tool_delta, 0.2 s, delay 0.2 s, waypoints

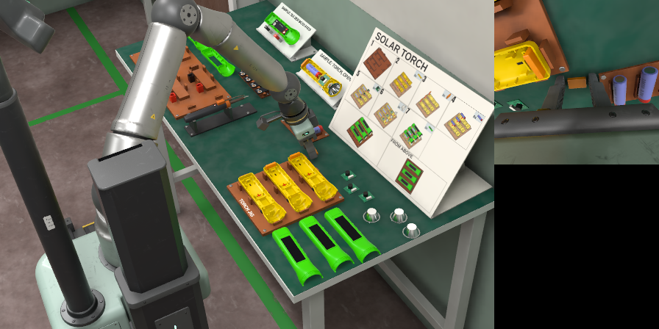R 63 1192 1401, 25 97 7, -28 0 96, 35. Camera 1206, -6 66 75, 100 9 0

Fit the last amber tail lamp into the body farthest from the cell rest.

R504500500500500500505
